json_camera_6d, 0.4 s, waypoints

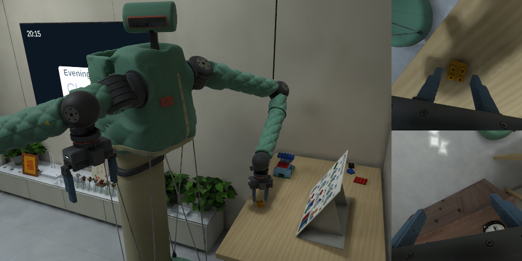R -260 145 867, 4 93 36, 65 -29 70, 110. L 320 341 1690, 4 93 36, 100 -6 6, 48. Base. Camera 970, -4 -93 -35
{"right": {"position": [-0.260, 0.145, 0.867], "rotation": [-0.756, -0.207, 0.621, 0.653, -0.293, 0.698], "gripper": 0.110}, "left": {"position": [0.320, 0.341, 1.690], "rotation": [-0.078, -0.353, 0.932, 0.996, -0.063, 0.059], "gripper": 0.048}, "base": [0.000, 0.000, 0.000]}

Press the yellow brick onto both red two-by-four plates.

{"right": {"position": [-0.259, 0.145, 0.867], "rotation": [-0.756, -0.207, 0.621, 0.653, -0.293, 0.698], "gripper": 0.110}, "left": {"position": [0.321, 0.362, 1.697], "rotation": [-0.072, -0.354, 0.933, 0.997, -0.062, 0.053], "gripper": 0.048}, "base": [0.000, 0.000, 0.000]}
